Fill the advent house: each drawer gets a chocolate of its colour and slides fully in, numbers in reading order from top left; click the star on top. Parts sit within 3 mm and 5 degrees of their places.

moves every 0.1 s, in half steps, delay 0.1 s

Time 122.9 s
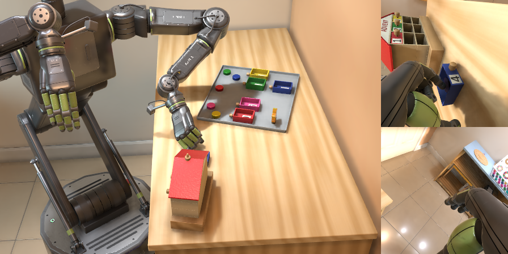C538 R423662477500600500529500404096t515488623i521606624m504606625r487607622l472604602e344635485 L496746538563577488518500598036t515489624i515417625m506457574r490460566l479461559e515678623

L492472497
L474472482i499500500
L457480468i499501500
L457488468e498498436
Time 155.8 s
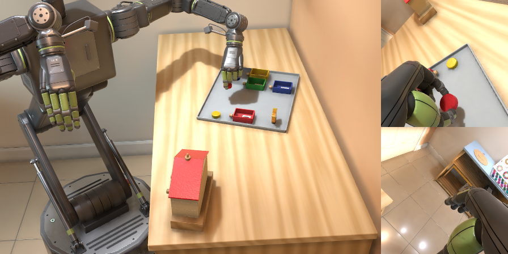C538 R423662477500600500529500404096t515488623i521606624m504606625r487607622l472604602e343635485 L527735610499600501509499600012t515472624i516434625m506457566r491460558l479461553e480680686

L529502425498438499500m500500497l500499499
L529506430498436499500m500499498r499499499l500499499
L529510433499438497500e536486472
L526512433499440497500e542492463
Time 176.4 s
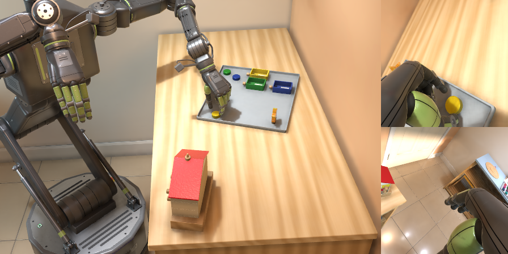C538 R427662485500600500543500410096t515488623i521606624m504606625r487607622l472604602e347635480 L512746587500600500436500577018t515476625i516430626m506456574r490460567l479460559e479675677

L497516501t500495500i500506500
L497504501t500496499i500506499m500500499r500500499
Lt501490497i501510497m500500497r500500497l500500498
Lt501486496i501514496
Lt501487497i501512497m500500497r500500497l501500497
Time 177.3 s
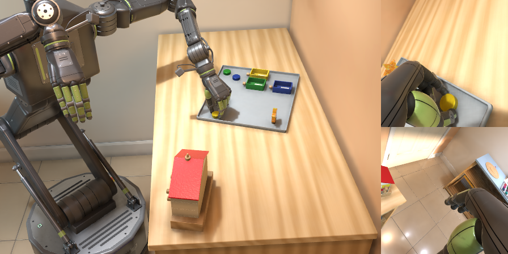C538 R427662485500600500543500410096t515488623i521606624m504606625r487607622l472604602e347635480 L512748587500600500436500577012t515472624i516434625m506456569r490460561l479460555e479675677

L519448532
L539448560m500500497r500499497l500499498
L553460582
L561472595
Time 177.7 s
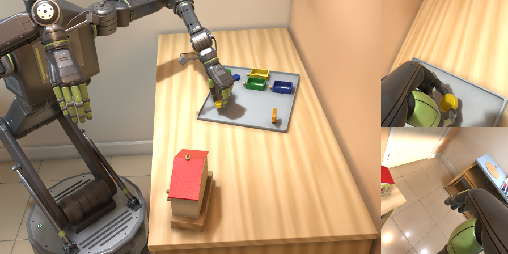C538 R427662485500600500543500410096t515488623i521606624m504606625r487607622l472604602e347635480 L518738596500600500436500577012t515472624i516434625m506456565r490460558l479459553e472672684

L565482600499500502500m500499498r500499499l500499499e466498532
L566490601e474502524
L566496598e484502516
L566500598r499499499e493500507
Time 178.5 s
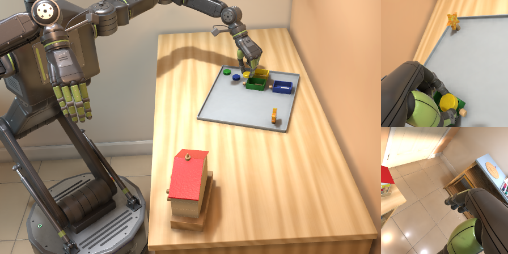C538 R427662485500600500543500410096t515488623i521606624m504606625r487607622l472604602e346636480 L548737639499600500436500577012t515472624i516434625m506455563r490458556l478458551e468672688

L542510565e525504478
L528506544
L513500521499500497500
L503498507
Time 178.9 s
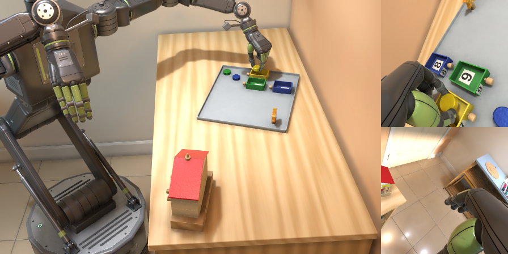C538 R427662485500600500543500410096t515488623i521606624m504606625r487607622l472604602e346636480 L557739652500600500436500577012t515472624i516434625m506455563r490458556l478458551e472673685

hold
hold
L503506495502504501500
L509516494502506501500
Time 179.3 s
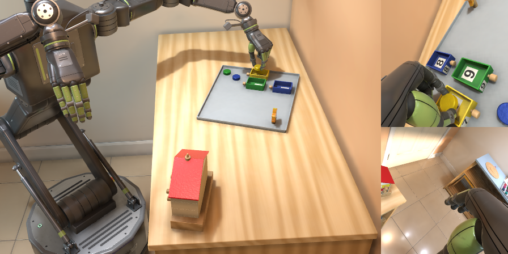C538 R426662485500600500543500410096t515488623i521606624m504606625r487607622l472604602e346636480 L557739652500600500436501577012t515472624i516434625m506455563r490458556l478458551e473673684

L508522496
L506522499
L500520500
L498516499t501490497i501510497r500499500
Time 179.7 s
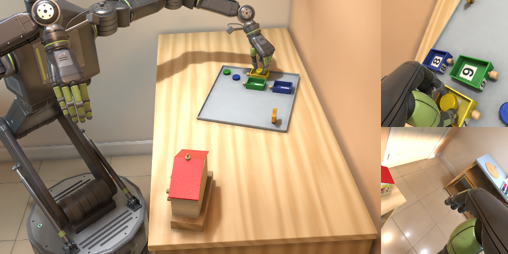C538 R427662485500600500543500410096t515488623i521606624m504606625r487607622l472604602e346636480 L559745651500600500438500578012t515472624i516434625m506455563r490458556l478458551e476674681

L497508501t500497499i500504499
L497502501t500501500i500499500r500501500
Lt500503500i500497500r500501500
Lt500503500i500496500
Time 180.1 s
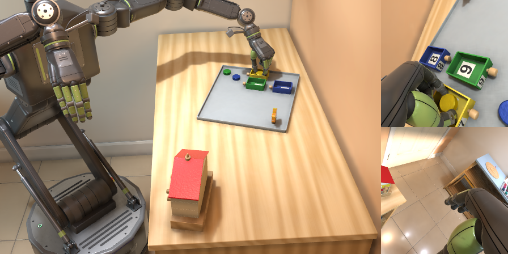C538 R427662485500600500543500410096t515488623i521606624m504606625r487607622l472604602e346636480 L559747652500600500438500578015t515474624i515432625m506455563r490458556l478458551e476674680

hold
Lt500502500i500499500m500500501
L498496499m500500502r500500501l500501501
hold
Lm500501503r500501502l500500501
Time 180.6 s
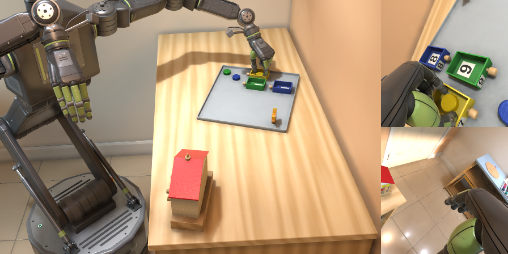C538 R427662485500600500543500410096t515488623i521606624m504606625r487607622l472604602e346636480 L559747651500600500438500578019t515477624i515429625m506455564r490459557l478459552e476674680

Lm500501503l500500502
L497492501r500500502
L496474499
L494456501499504497500t500507500i500494500m500500503r500500503l501501503
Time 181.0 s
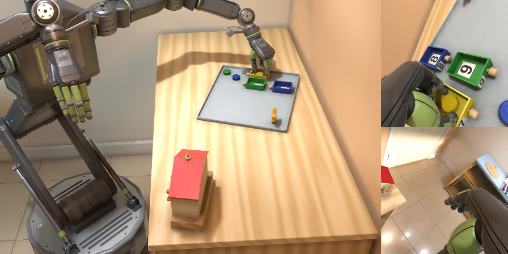C538 R427662485500600500543500410096t515488623i521606624m504606625r487607622l472604602e346636480 L559745651500600500438500578019t515477624i515429625m506456567r490459559l478459554e476674681

L489460502502518487500t500511500i500489500m500500505r500501504l501502503
L482476502505534475500t500510500m500500505r500501504l500500502
L481488504507544466500r500500503l500500502
L479494505506548463500m500500502r500500502l501501502
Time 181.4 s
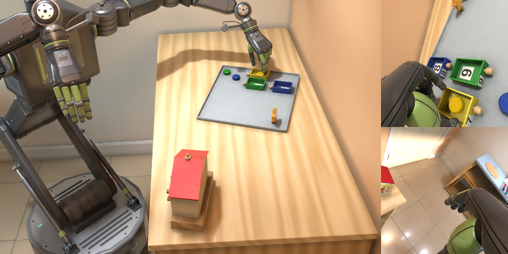C538 R426662485500600500543500410096t515488623i521606624m504606625r487607622l472604602e346636480 L557739652516599501457506590035t515488624i515419625m506456573r490460564l478460557e471673686

Re503500499 L479496505506548463500r500500502l501501502e474508524
L479498505506550463500
L479500505506550463500l500500501
L478502507506550463500
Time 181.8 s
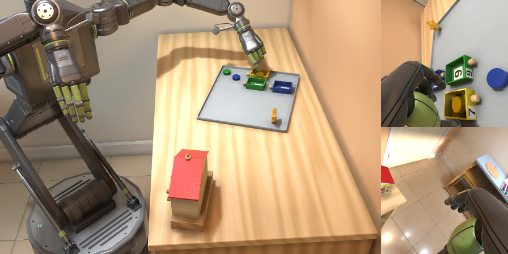C538 R427662485500600500543500410096t515488623i521606624m504606625r487607622l472604602e347636480 L554739653542590495495508600036t515489624i515418625m506456574r490460566l479461559e465674691

L480500508506548463500
L483500508507544466500
L487500505505534475500
L491498503504524483500
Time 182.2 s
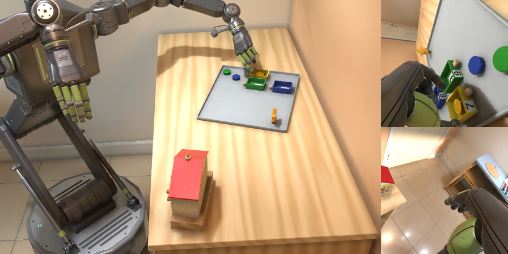C538 R426662485500600500543500410096t515488623i521606624m504606625r487607622l472604602e347636480 L551739654559578482527502596036t515489624i515418625m506456574r490460566l478461559e462676693

L494498501501512491500
hold
hold
hold
L502512497502502501500
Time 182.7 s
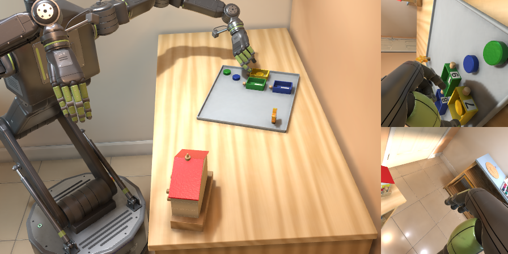C538 R426662485500600500543500410096t515488623i521606624m504606625r487607622l472604602e347636480 L551739654561576479532500595036t515489624i515418625m506456574r490460566l478461559e462677693

L508526496t500494500i500505500
L506530495t500489500
L501528498500500500500t500495500i500505500
L498516499t500501500i500505500
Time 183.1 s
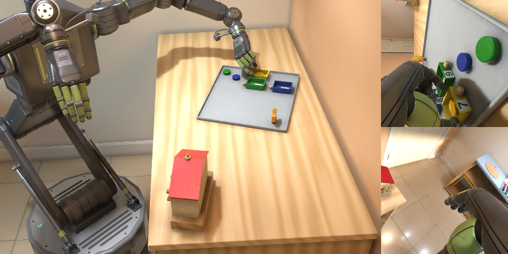C538 R427662485500600500543500410096t515488623i521606624m504606625r487607622l472604602e347636480 L552745654561577479533500594028t514483624i515422625m506456574r490460566l478461559e466677690

Lt503493499i501509499r500500499l500500499
Lt502490499i501509499m500500498r500499498l501499498
Lt502488499i501509499m500500497r500500497l501500497
Lt502487499i501511499m500500497r500500497l501500497
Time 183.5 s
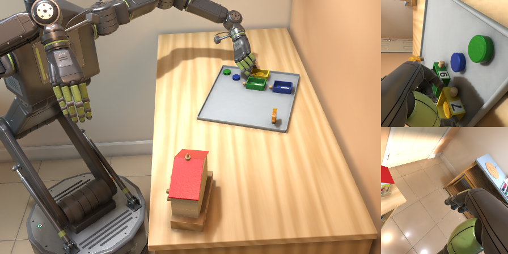C538 R426662485500600500543500410096t515488623i521606624m504606625r487607622l472604602e347636480 L552747654561577479533500594029t514484624i515423625m506456572r490460564l479461557e467677689

Lt502486498i501512498m500500497r500500497l500500498
L498494499t502486498i501514498m500500497l500499498
L498478499t502485498i502515498m500500497r500499498
L495460494t501484497i501516497m500500497r500499498l500499498
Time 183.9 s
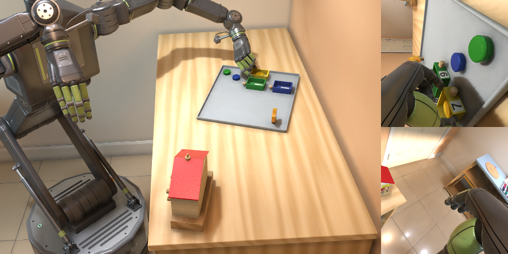C538 R427662485500600500543500410096t515488623i521606624m504606625r487607622l472604602e347636480 L552745654560577479533500594028t515483624i515423625m506456568r490460561l479460555e466677690

L479452474t501482497i502517497r500499498
L465452449500498500500
L453468427t501480496i502519496m500499498r500499498l500500499
L447486415500498500500t501479496i502520496
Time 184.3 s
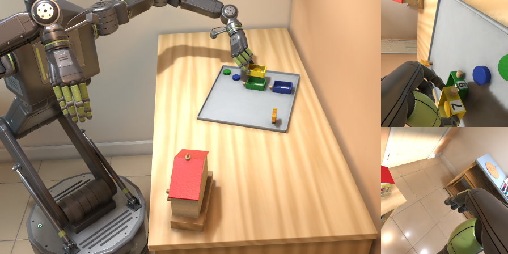C538 R426662485500600500543500410096t515488623i521606624m504606625r487607622l472604602e346636480 L546737644561577479532500595028t515483624i515423625m506456566r490458559l478459553e459676695

L443496410500498500500t501478495i502521495l500499499
L443498410500498500500t501477495i502522495m500500499r499499499l500499499
L445498414500498500500
L447498418498498499500
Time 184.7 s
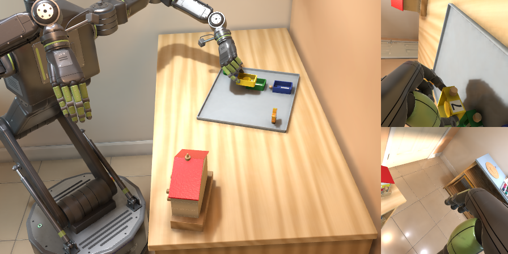C538 R426662485500600500543500410096t515488623i521606624m504606625r487607622l472604602e347636480 L534737625561577481531499595028t515483624i515423625m506455564r490457557l478458552e456673697

L453498427498498499500
L458498435i503523495m500500499r500500499l500500499
L463498441500498500500
L467498446
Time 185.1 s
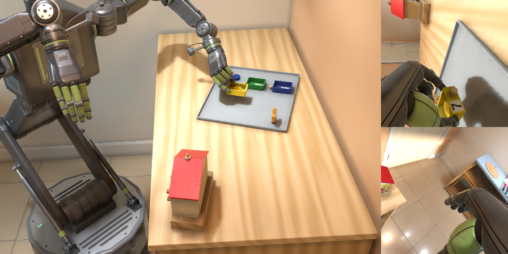C538 R426662485500600500543500410096t515488623i521606624m504606625r487607622l472604602e347636480 L525737611562576482529500596028t515483624i515423625m506455563r490457556l478458551e460669695

L468498451
L468498454
L472498456500498500500
L473498458
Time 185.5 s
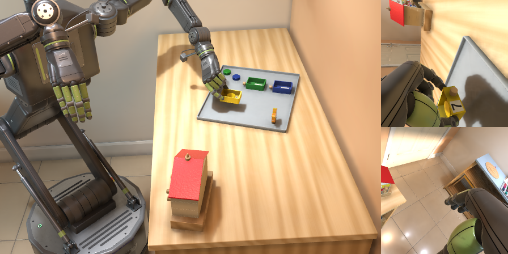C538 R426662485500600500543500410096t515488623i521606624m504606625r487607622l472604602e347636480 L518737601562577482529500596028t515483624i516423625m506455563r490457556l478458551e464667691

L473498458
L474498460501498498500
L473498458
L473498458500498500500
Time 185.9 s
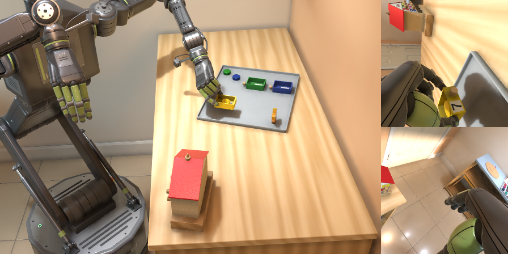C538 R427662485500600500543500410096t515488623i521606624m504606625r487607622l472604602e347636480 L513737591562576482528499596028t515483624i516423625m506455563r490457556l478458551e468670688

L473498458
L472498456498498499500
L468498454
L468496451500498500500
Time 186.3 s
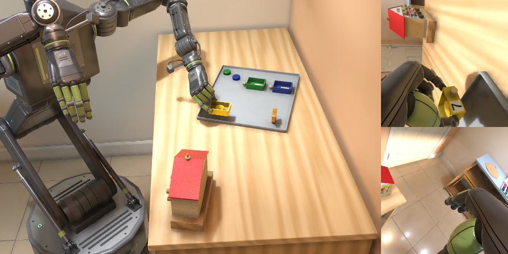C538 R427662485500600500543500410096t515488623i521606624m504606625r487607622l472604602e347636480 L507737582562576483527500596028t515483624i516423625m506455563r490457556l478458551e474673683

L464496446500498500500
L461498440
L457498432498498499500e547516435
L452498426
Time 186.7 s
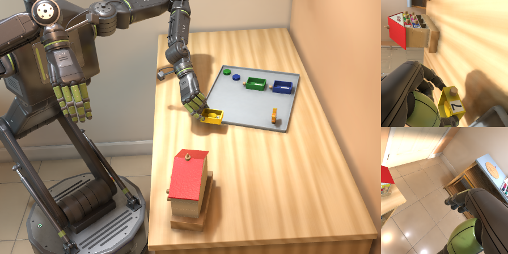C538 R427662485500600500543500410096t515488623i521606624m504606625r487607622l472604602e347635480 L499737569562576484526500597028t515483624i516423625m506455563r490457556l478458551e482677672

L447496418501498498500
L442500414500496500500
L441498409
L440498408500498500500
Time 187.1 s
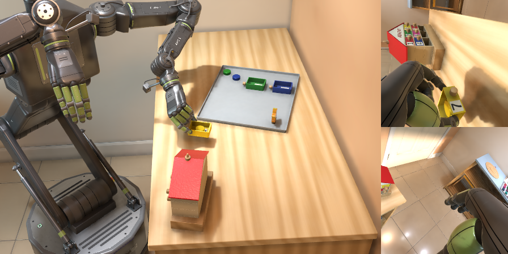C538 R427662484499600500543500410096t515488623i521606624m504606625r487607622l472604602e347635480 L488737551563576485524500597028t515483624i516423625m506455563r490457556l478458551e492683650

L438498409501498498500t503476495
L438498409498496499500e508526372
L440498408e498516372
L441498409500498500500
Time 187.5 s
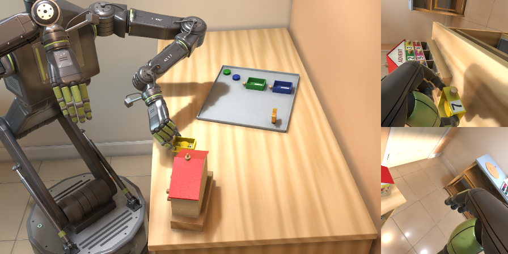C538 R426662484500600500543500410096t515488623i521606624m504606625r487607622l472604602e347635480 L475737531564576486521500598028t515483624i516423625m506455563r490457556l478458551e494689622

L440498411
L443498410500498500500
L454500411
L472500418498498499500
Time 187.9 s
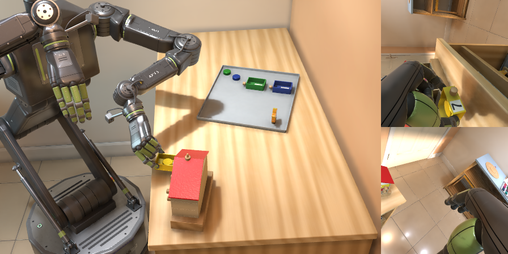C538 R426662484500600500543500410096t515488623i521606624m504606625r487607622l472604602e347635480 L463738511564576488520499598028t515483624i516423625m506455563r490457556l478458551e487693598

L500498444
L522498471e496490488
L523496491
hold
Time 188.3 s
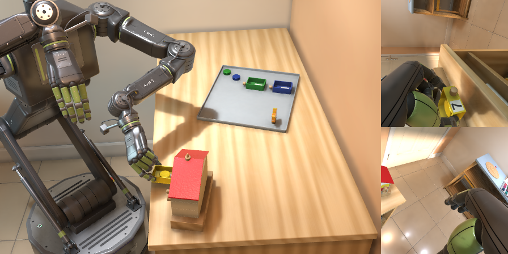C538 R426662484500600500543500410096t515488623i521606624m504606625r487607622l472604602e347635480 L465738502565576488519499598028t515483624i516423625m506455563r490457556l478458551e485692592

L502498504
hold
hold
hold
L501498503
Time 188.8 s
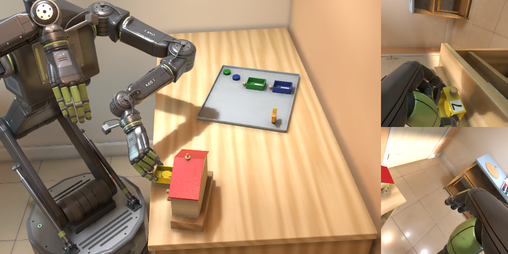C538 R426662484500600500543501410096t515488623i521606624m504606625r487607622l472604602e347635480 L465738502564575488519499598028t515483624i516423625m506455563r490457556l478458551e485692593

L502498504
hold
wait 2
L503498502501500498500
L507498500
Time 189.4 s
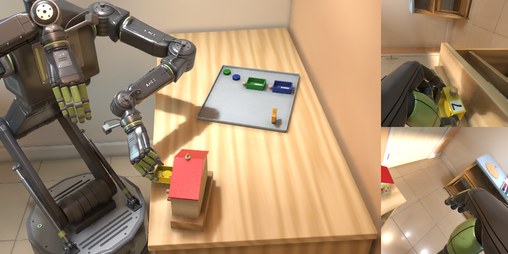C538 R426662484500600500543500410096t515488623i521606624m504606625r487607622l472604602e347635480 L466738503565575488519499598028t515483624i516423625m506455563r490457556l478458551e485692593

L510496500499502497500
L514496500
L517498500
L514498497
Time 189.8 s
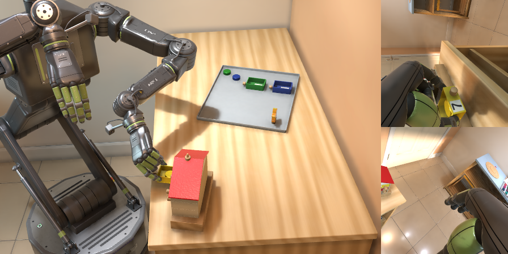C538 R426662484500600500543500410096t515488623i521606624m504606625r487607622l472604602e347635480 L469738502566574488520499598028t515483624i516423625m506455563r490457556l478458551e486691594

L507498500
hold
hold
hold
L518498498t501477495
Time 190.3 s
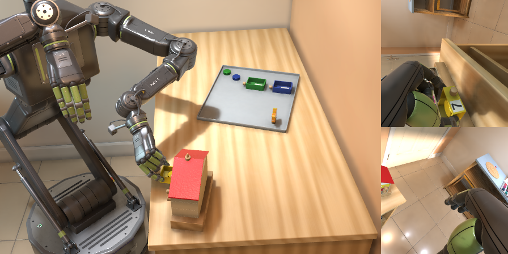C538 R426662484500600500543500410096t515488623i521606624m504606625r487607622l472604602e347635480 L470738502566574487520499598028t515483624i516423625m506455563r490457556l478458551e486691595

L535498495
L538498494
L527498496t501482497i501517497
L513498499t500494499i500506499
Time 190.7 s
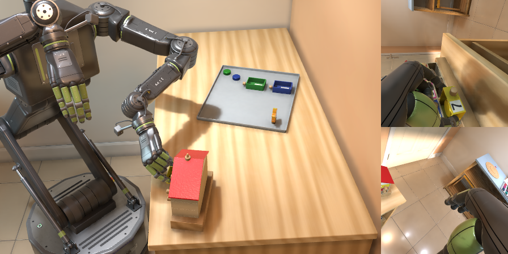C538 R426662484500600500543500410096t515488623i521606624m504606625r487607622l472604602e347635480 L476738500566575488520499598028t515483624i516423625m506455563r490457556l478458551e487690596

Lt500501500i500499500
L499498502t500503500i500497500
Lt500505500i500496500
hold
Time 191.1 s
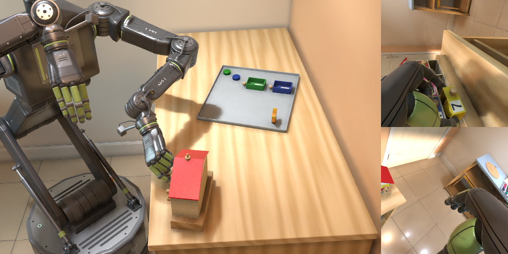C538 R426662484500600500543500410096t515488623i521606624m504606625r487607622l472604602e347635480 L477738500566574487520499598033t515486624i515420625m506455563r490457556l478458551e487690597

Lm500501502r500501502l500500501
Lm500501506l501502503
L495498504r500502506l501503504
L480502508m500500506r500501504l500501504
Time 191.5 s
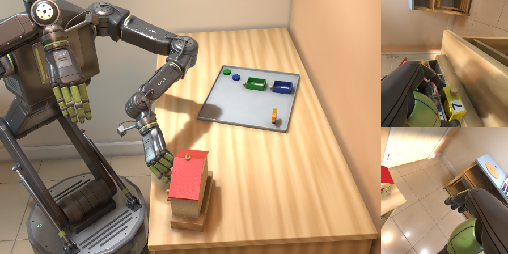C538 R426662484500600500543500410096t515488623i521606624m504606625r487607622l472604602e347635480 L477738500566574487520499598036t515489624i515418625m506457567r490459558l478460553e487690597

L464506517m500500505l501500503
L459506535499498497500m500500504r500500502
L467504545499498494500l501500502e504506512
L490504536m500500501r500500502
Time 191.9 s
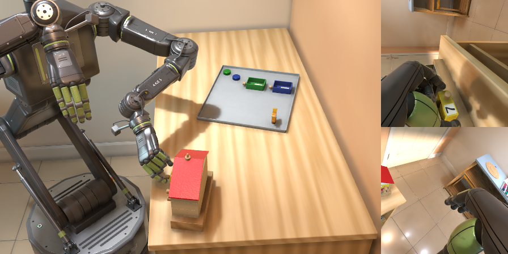C538 R426662484500600500543501410096t515488623i521606624m504606625r487607622l472604602e347635480 L470739505567574488520499598037t515489624i515418625m506457573r490459563l479460557e487693598

L514500519m500500501r500500502l500500502
L531500504r500500502
L539498495r500500502
L533498494
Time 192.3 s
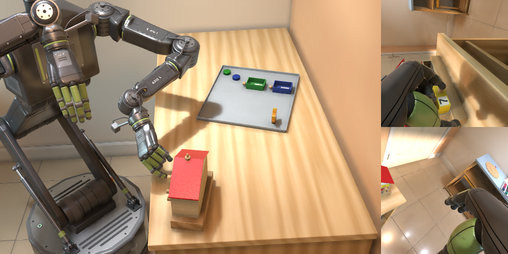C538 R426662484500600500543500410096t515488623i521606624m504606625r487607622l472604602e347635480 L474740508567573488519499598037t515489624i515418625m506457574r490460565l478461559e489692601

L521498497
L510496500
L502496501
L488496504
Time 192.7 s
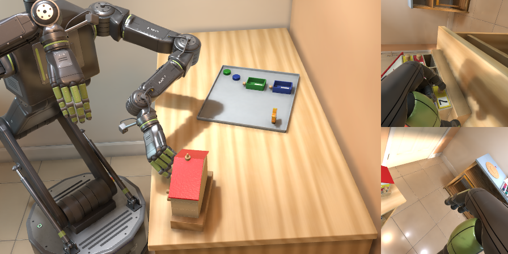C538 R426662484500600500543500410096t515488623i521606624m504606625r487607622l472604602e347635480 L478740507567573488520499598036t515489624i515418625m506457574r490460566l478461559e489691602

L476496507
L468494507
L471494507
L482496505
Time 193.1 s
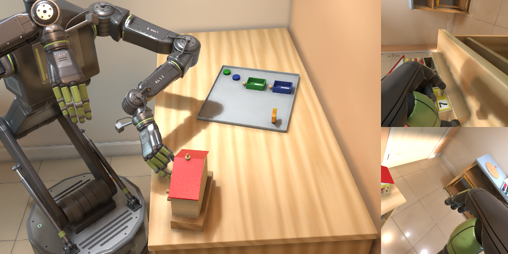C538 R426662484500600500543500410096t515488623i521606624m504606625r487607622l472604602e347635480 L473739509567573488519499598037t515489624i515418625m506457574r490460566l478461559e488692601

hold
hold
hold
L509498523496492502500t500495500i500505500
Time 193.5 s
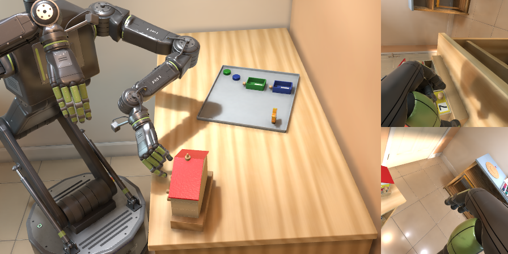C538 R426662484500600500543500410096t515488623i521606624m504606625r487607622l472604602e347635480 L472739509567573488519499598037t515489624i515418625m506457574r490460566l478461559e488692600

L522498549492482504500e511504537
L537500581489468509500t500495500i500505500e518506563
L548498603485458511500t500496500i500503500e517510582
L554498617484454513500t500496500i500505500r500500499e514510597
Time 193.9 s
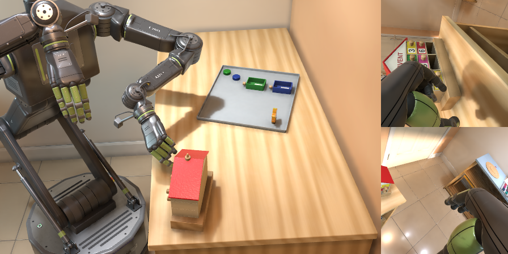C538 R426662484500600500543501410096t515488623i521606624m504606625r487607622l472604602e347635480 L479739525564576496498507600028t515483624i515424625m506457574r490460566l478461559e491694613

L554500619484452513500t500498500i500501500r500501500
L555500622484452513500t501494499i501507499m500500499r500500499
L556500623484450513500t500501500i500498500m499500500r500500501
L556498623484450516500t500501500e491480608
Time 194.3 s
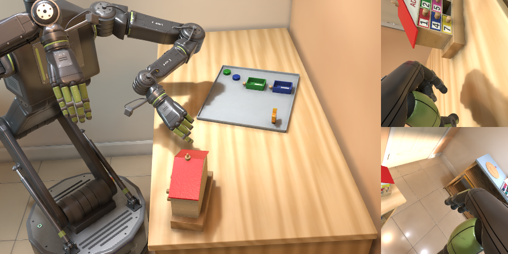C538 R426662484500600500543500410096t515488623i521606624m504606625r487607622l472604602e347635480 L491740551555583507462517591021t515479624i516429625m506457574r490460566l478461559e492695637

L557498622484452516500m500500501e486468609
L557498622484452513500t500501500e477464608
L556498623484450513500e469460605
L555498622484450513500e464452599
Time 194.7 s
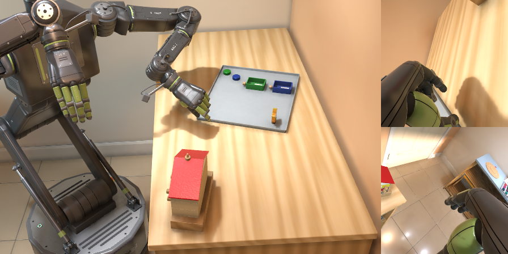C538 R427662485500600500543500410096t515488623i521606624m504606625r487607622l472604602e347635480 L503740578541590514430521568026t515481624i515424625m506457575r490460567l478461559e487687661

L556498620485452514500
L556498623484452516500
L556498623483452515500
L555498622484452513500
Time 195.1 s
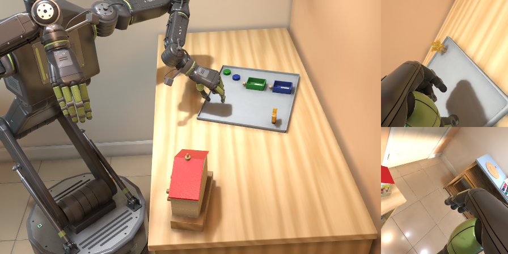C538 R427662485500600500543500410096t515488623i521606624m504606625r487607622l472604602e347636480 L515741604524596514408518536026t515482624i515424625m506457575r490460567l478460559e476675680

L555498622484452513500
L556496623484452513500
L555498622484452513500
L552498618484454513500
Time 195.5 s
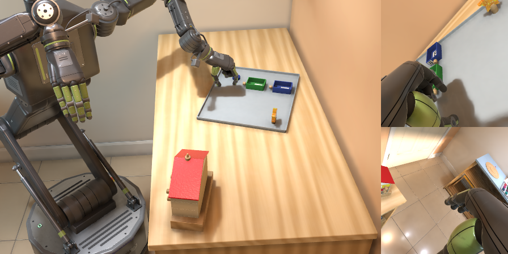C538 R427662485500600500543500410096t515488623i521606624m504606625r487607622l472604602e347636480 L527741631510599508401510498026t515482624i515424625m506457575r490460567l478460559e466665690

L546498609487458513500e472486520
L538496586489466509500
L527496560491476506500
L511498530497488505500
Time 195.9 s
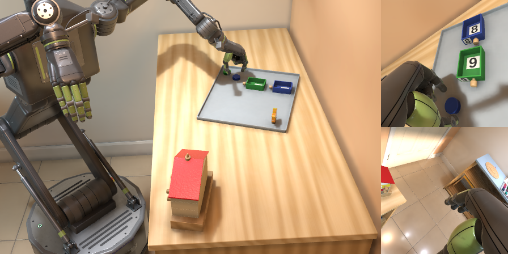C538 R427662485500600500543500410096t515488623i521606624m504606625r487607622l472604602e347635480 L535741649501600500404501472026t515482624i515424625m506457575r490460567l478460559e461663693

L502496508
hold
hold
hold
hold
